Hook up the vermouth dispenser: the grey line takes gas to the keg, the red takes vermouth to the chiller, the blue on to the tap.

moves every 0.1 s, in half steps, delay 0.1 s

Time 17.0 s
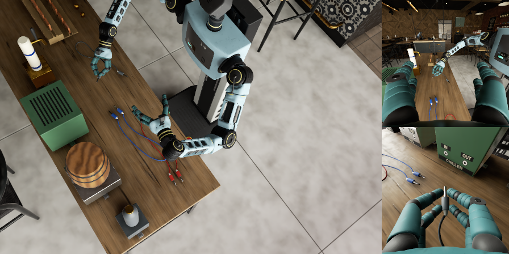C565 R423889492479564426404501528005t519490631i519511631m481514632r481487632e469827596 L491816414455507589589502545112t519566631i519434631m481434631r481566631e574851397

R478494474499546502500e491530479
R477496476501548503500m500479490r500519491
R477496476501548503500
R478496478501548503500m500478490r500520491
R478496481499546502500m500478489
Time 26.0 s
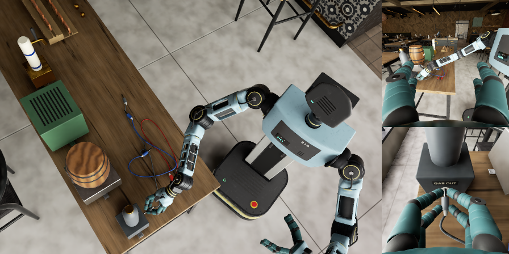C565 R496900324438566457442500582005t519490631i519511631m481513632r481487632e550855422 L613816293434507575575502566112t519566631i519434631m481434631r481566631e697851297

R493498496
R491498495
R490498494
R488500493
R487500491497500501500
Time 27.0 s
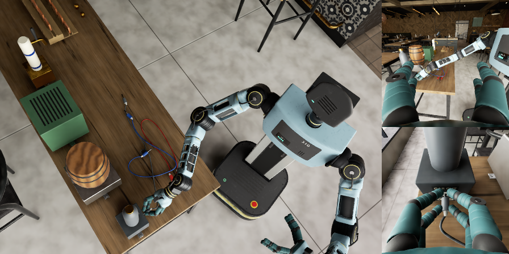C565 R494900323434560454443500582005t519490631i519511631m481513632r481487632e552857420 L613816293434507575575502566112t519566631i519434631m481434631r481566631e697851297

R490502494475500532500e544546504
R491500495474500534500e553550500
R493500496477500533500e555548492
R491502495481500526500e552538485
R491502495487500520500e543528480
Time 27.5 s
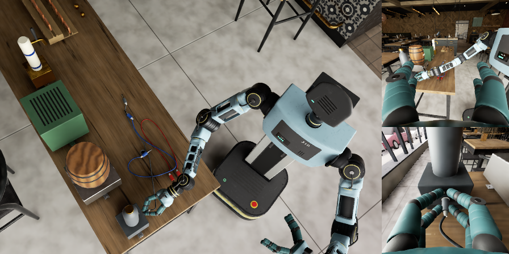C565 R493900322423535446443500582005t519490631i519510631m481513632r481488631e560866422 L613816293434507575575502566112t519566631i519434631m481434631r481566631e697851297

R490502494e528516483
hold
hold
Rr500536476
hold
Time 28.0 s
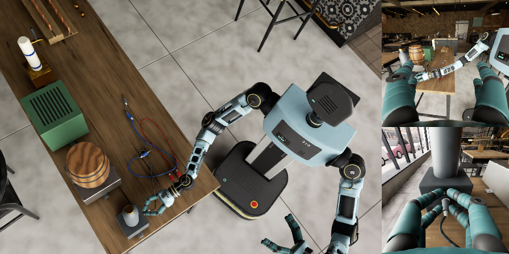C565 R493900322421526445443499582005t519490631i519510631m481514632r481488631e566870421 L613816293434507575575502566112t519566631i519434631m481434631r481566631e697851297

R489500496
R494500499
R499500502r500536477e512506500
R503500504e517510502
R506500506e520512502
R506500506e518512501
Rt500504500i500495500m500481491r500518491e517510498
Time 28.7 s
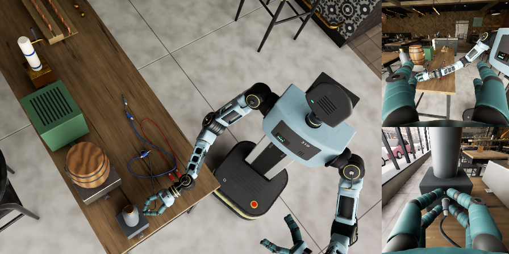C565 R493900322421526445443499582005t519490631i519510631m481513632r481488631e568871421 L612816292434507575575502566112t519566631i519434631m481434631r481566631e697851297

Rm500493498r500506498
R503500504t500505500i500495500m500497499r500502499e516506493
R501500503t500502499i500496498m500492497r500507497e515506490
Rt500505497i500491495m500486494r500513495e515506490
R499500502t500500498i500497497m500491496r500508496
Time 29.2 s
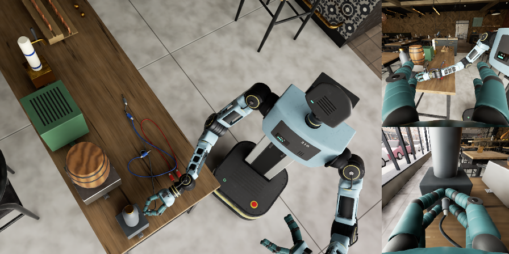C565 R493900322421525444443500582000t519493631i519507631m481515632r481486632e571873420 L613816293434507575575502566112t519566631i519434631m481434631r481566631e697851297

Rt500491500i500508499m500501498r500499498
Rt500486501i500515501m500506499r500493499
Rm500507499r500492500
Rm500506500
Rm500503500r500497500
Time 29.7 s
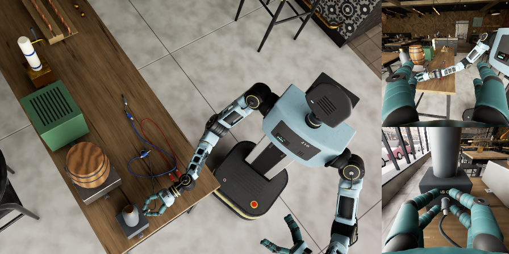C565 R493900322421525445443500582019t519482631i519517631m481518631r481482631e572873420 L613816293434507575575502566112t519566631i519434631m481434631r481566631e697851297

R502498501t500499500r500499500
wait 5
R501498503
hold
hold
R505478512e505504512
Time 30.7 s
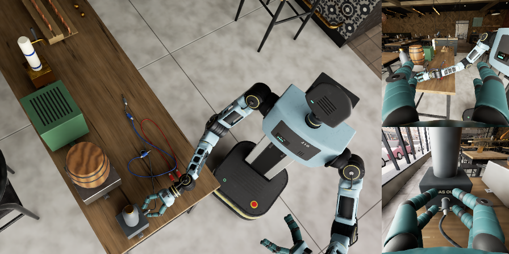C565 R493900322421525445443500582025t519479631i519520631m481521631r481479631e572873420 L613816293434507575575502566112t519566631i519434631m481434631r481566631e697851297

R511458526e512510527
R510438556500502500500e519516552
R505432583500506500500e514512570
R496438603501516498500e511506570
R489450611503530495500e515504556
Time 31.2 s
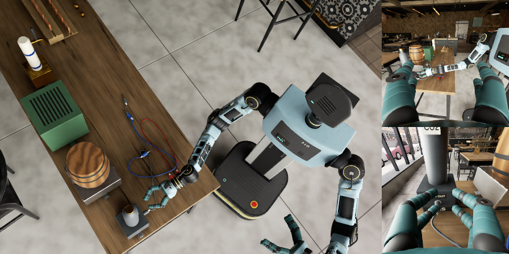C565 R495890333420526446444500583025t519479631i519520631m481521631r481479631e575875428 L613816293434507575575502566112t519566631i519434631m481434631r481566631e697851297

R485466606504540493500e519506531
R484476599505546491500
R484484594503548490500
R484486594502548492500
R485490597502548492500
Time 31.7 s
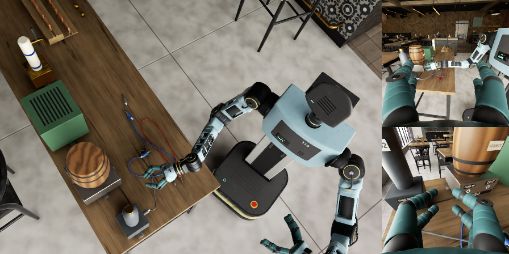C565 R492883355410533472471500596025t519479631i519521631m481521631r481479631e579877436 L613816293434507575575502566112t519566631i519434631m481434631r481566631e697851298

R484492599502548492500e515506490
R484492603501550489500e509504491
R488494605501550489500e507504492
R488496608500550488500
R489498611499550490500
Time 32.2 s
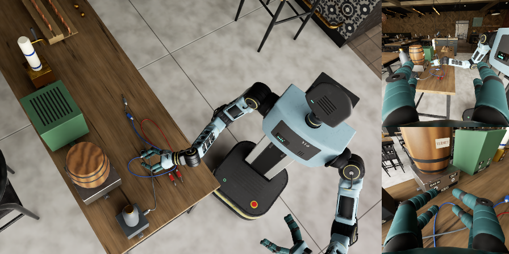C565 R489882378408540505506500600025t519479631i519521631m481521631r481479631e582878436 L613816293434507575575502566112t519566631i519434631m481434631r481566631e697851298

R491498612499548490500
R493500612499548490500
R494500611498548492500e495498493
R495500609498550492500e490496492
R496500607496550491500e487496491
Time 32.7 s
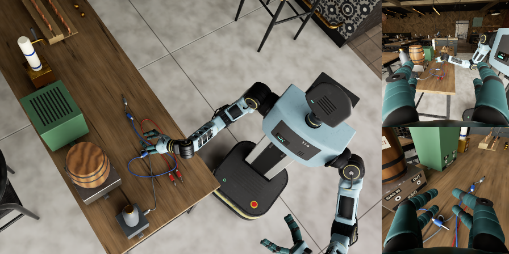C565 R487882403419546535540500592025t519479631i519521631m481521631r481479631e584879435 L613816293434507575575502566112t519566631i519434631m481434631r481566631e697851297

R497500604496550491500e486496488
R499500600493548492500e483496486
R500500596493548492500e485496473
R501500590493548492500e491498454
R504502584495548493500e492496441
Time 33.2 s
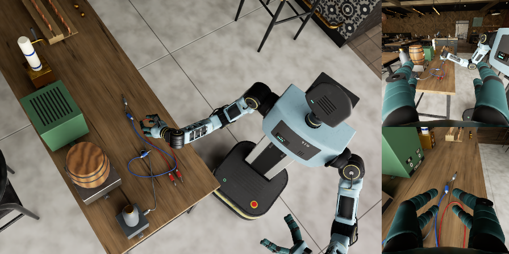C565 R487882426439554558570501572025t519479631i519521631m481521631r481479631e582878433 L613816293434507575575502566112t519566631i519434631m481434631r481566631e697851297

R506502576494542494500e489494450
R505502569496538495500e487492461
R506502556495528497500e487492470
R505500541497522498500e490494476
R504500525e494496485
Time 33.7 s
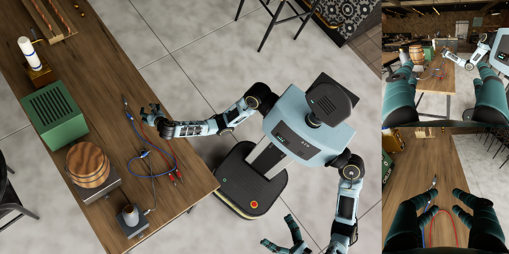C565 R488883441459559570587501550025t519479631i519521631m481521631r481479631e579877424 L613816293434507575575502566112t519566631i519434631m481434631r481566631e697851298

hold
hold
hold
B500499500
B501492500
B502479499
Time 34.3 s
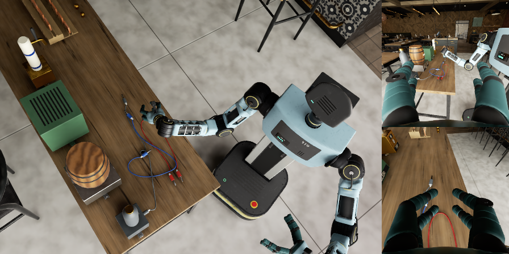C565 R488883443462559571589500547025t519479631i519521631m481521631r481479631e579877422 L613816293434507575575502566112t519566631i519434631m481434631r481566631e697851298

B504464499
B506453499
B507445499
B506443498
B506445498
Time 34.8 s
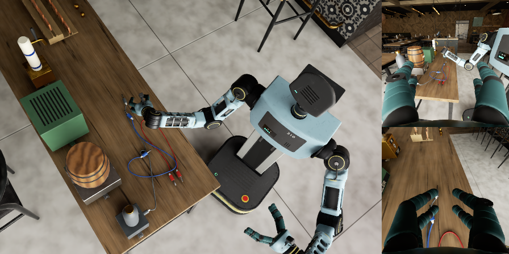C565 R471883455463559571589500546025t519479631i519521631m481521631r481479631e562876433 L595816304434507575575502566112t519566631i519434631m481434631r481566631e680851308

B506452498
B505462499
B503476500
B501490500
hold
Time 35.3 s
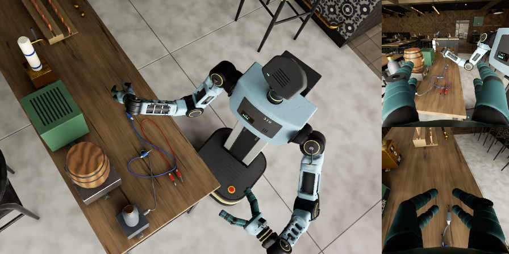C565 R452884469463560571589500546025t519479631i519521631m481521631r481479631e543877446 L574816317434507575575502566112t519566631i519434631m481434631r481566631e660851321

hold
hold
hold
hold
hold
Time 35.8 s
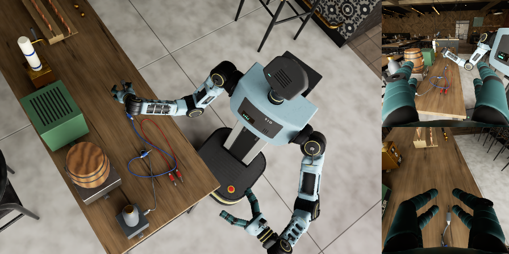C565 R452883468463559572589500546025t519479631i519521631m481521631r481479631e543876447 L575816317434507575575502566112t519566631i519434631m481434631r481566631e660851321

hold
hold
hold
hold
R502522501
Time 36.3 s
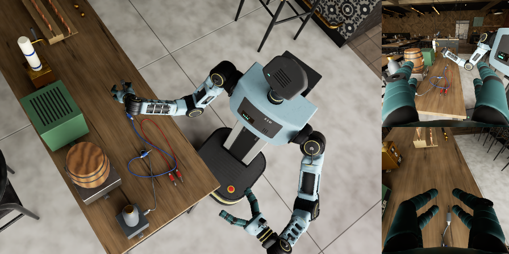C565 R452883468463559572589500546025t519479631i519521631m481521631r481479631e543877447 L575816317434507575575502566112t519566631i519434631m481434631r481566631e660851321

R502546501
R502570501
R502578501500500500500
R502572501
R502554501500500500500
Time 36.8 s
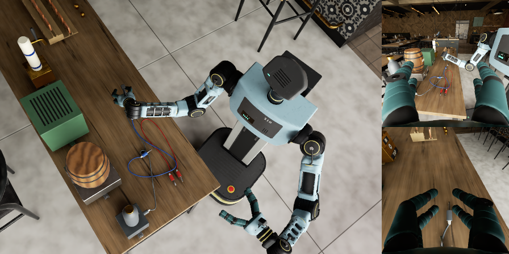C565 R452895468463559572589500545025t519479631i519521631m481521631r481479631e545877447 L575816317434507575575502566112t519566631i519434631m481434631r481566631e660851321

R502530501
hold
hold
hold
hold
R506482490500496500500
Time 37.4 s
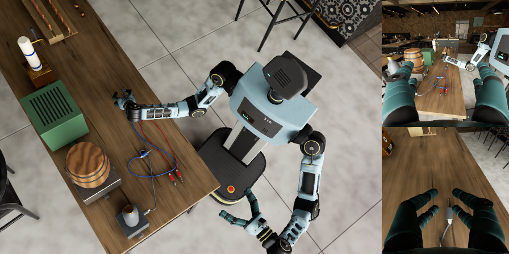C565 R452901468463559572589500545025t519479631i519521631m481521631r481479631e546878447 L575816317434507575575502566112t519566631i519434631m481434631r481566631e660851321

R511468476500492500500
R520462461500480500500e525508505
R524468452500468500500
R526476448500458500500
R526482448500456500500
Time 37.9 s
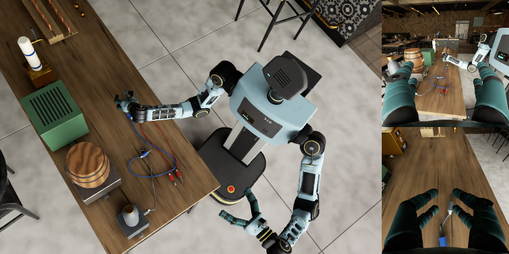C565 R455895461454559566582500558025t519479631i519521631m481521631r481479631e551879448 L575816317434507575575502566112t519566631i519434631m481434631r481566631e660851321

R526488448500456500500
R526490448502454501500
R526492446500454500500
R528492445500454500500e541504537
R528492440499454502500e539502537
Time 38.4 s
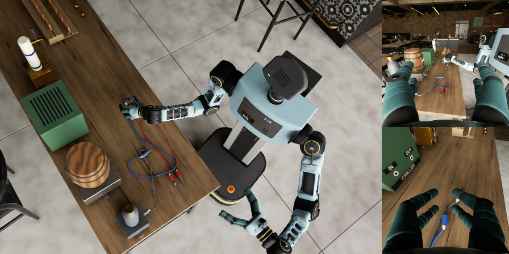C565 R460892448434559546557500582025t519479631i519521631m481521631r481479631e563882453 L575816317434507575575502566112t519566631i519434631m481434631r481566631e660851321

R528494440499454502500e535500540
R529496439500454500500e533498536
R529496439500454500500e528496536
R530498437500454500500e523494538
R530500437500454500500e517494539
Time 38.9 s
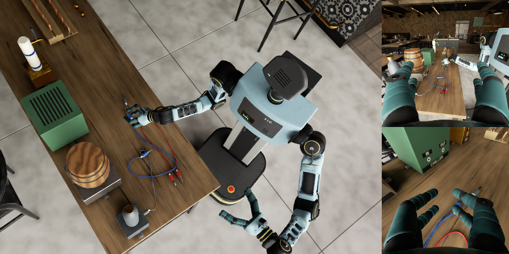C565 R466891433421558521525500597025t519479631i519521631m481521631r481479631e571882461 L575816317434507575575502566112t519566631i519434631m481434631r481566631e660851321

R530500437498454499500e512494541
R530500437497454501500e507492541
R529502439497454501500e500492541
R528504440499454502500e495490543
R527506442500454500500e486490545
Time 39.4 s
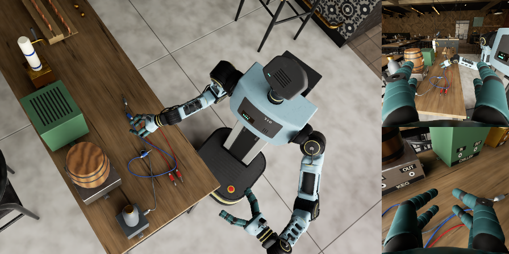C565 R473891418419558492490500600025t519479631i519521631m481521631r481479631e574880469 L575816317434507575575502566112t519566631i519434631m481434631r481566631e660851321

R527506444500454500500
R526506446498452499500
R524510449498452499500
R523512451498454499500
R523516451498456499500e455480544
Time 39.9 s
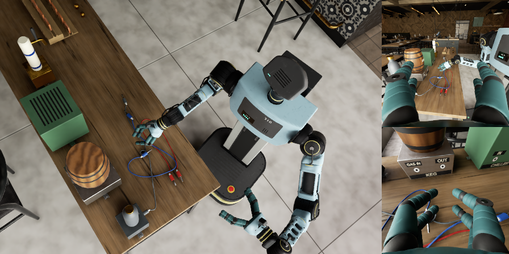C565 R479892405427558464456500590026t519479631i519521631m481521631r481479631e570877479 L575816317434507575575502566112t519566631i519434631m481434631r481566631e660851321

R523522451500460500500
R521530454500466500500
R517534466498476499500
R512534479
R506522490
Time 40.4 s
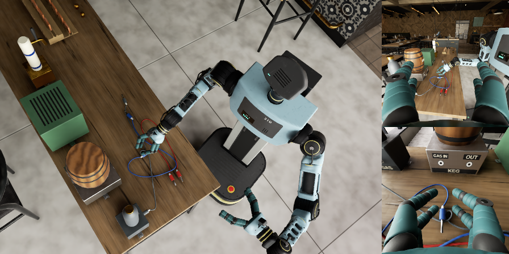C565 R483898394438558447435500576026t519479631i519521631m481521631r481479631e563875485 L575816317434507575575502566112t519566631i519434631m481434631r481566631e660851321

hold
R499502502
hold
hold
hold
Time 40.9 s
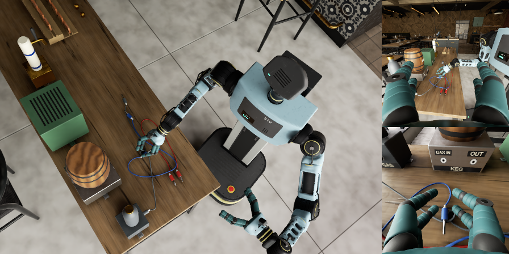C565 R484900393439558446434501575026t519479631i519521631m481521631r481479631e563875484 L575816317434507575575502566112t519566631i519434631m481434631r481566631e660851321

hold
R491508491502504501500
R483520481501506503500
R482536479501506503500
R488548484500506500500
R494544494
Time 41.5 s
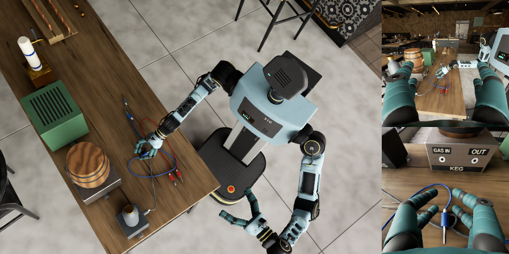C565 R481905390436557448437499577026t519479631i519521631m481521631r481479631e563877480 L575816317434507575575502566112t519566631i519434631m481434631r481566631e660851321

R500534500
R501518503
hold
hold
hold
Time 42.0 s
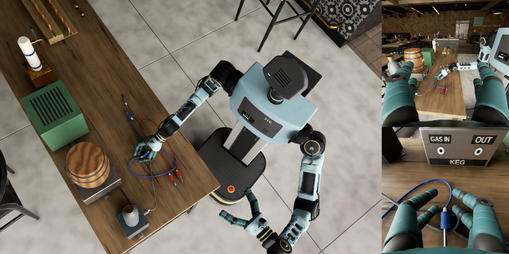C565 R480911390436558449438500578026t519479631i519521631m481521631r481479631e564878477 L575816317434507575575502566112t519566631i519434631m481434631r481566631e660851321

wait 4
R500498500t500505500i500495500m500496500r500505500
hold
Rt500505500i500495500m500496500
Rt500505500i500495500m500496500r500505500
Rt500505500i500495500m500496500r500505500
